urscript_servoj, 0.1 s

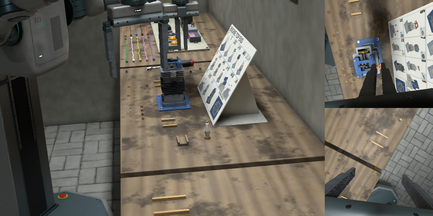R joints 117 35 -106 52 -73 103 -125, 732 -405 348, 0 1 -100, -64 -77 0, 128. L joints 98 46 -82 110 -80 101 6, 558 244 226, 0 1 -100, 86 51 0, 13. Torso joints 654. Base. Camera 1372 -1529 734, -43 83 -36, 90 44 -6
servoj([2.0338, 0.6161, -1.8556, 0.9023, -1.2669, 1.7909, -2.1753]) # right
rq_move(0) # right
servoj([1.7060, 0.8114, -1.4265, 1.9265, -1.4047, 1.7678, 0.1009]) # left
rq_move(230) # left
set_torso([0.654])
set_base([0.000, 0.000, 0.0000])

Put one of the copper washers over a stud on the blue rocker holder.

servoj([2.0345, 0.6164, -1.8553, 0.9037, -1.2664, 1.7913, -2.1741]) # right
servoj([1.6864, 0.7378, -1.4386, 1.9257, -1.4226, 1.7340, 0.1686]) # left
rq_move(255) # left
set_base([0.000, 0.000, 0.0002])
